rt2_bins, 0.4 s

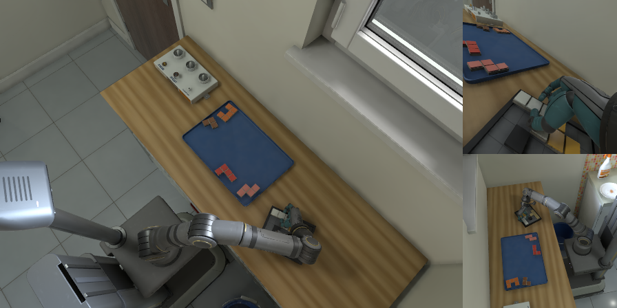R 466 -234 22, -18 38 -91, 91 42 0, 12, tips 15 22 91, 15 54 92, 5 38 53. Base. Camera 195 -253 1119, 25 28 -93, 74 -67 0

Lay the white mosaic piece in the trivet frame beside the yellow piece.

0 129 127 125 128 128 128 255 128 128 128 128 128 128 128 128 128 128 128 128
